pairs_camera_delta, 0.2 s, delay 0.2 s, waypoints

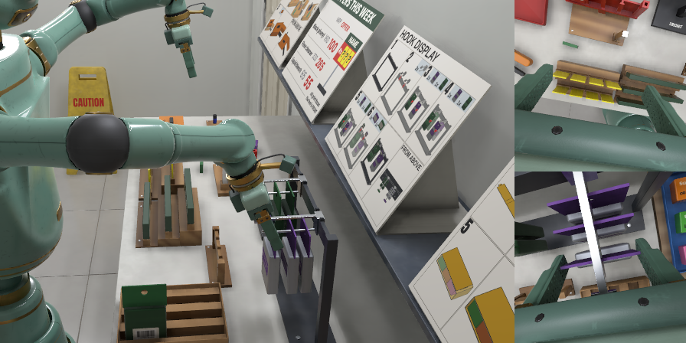R 30 117 1229, 38 81 45, 14 43 -89, 83. L -183 -290 1728, 21 87 45, 14 43 -89, 110. Base. Camera 856, 4 -90 -43

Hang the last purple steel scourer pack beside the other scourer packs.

R: position x=+10 y=-1 z=+2 rotation rx=+0.0 ry=+0.6 rz=+0.1 grip=-4 | L: position x=+0 y=+0 z=-1 rotation rx=+0.2 ry=-0.1 rz=+0.2
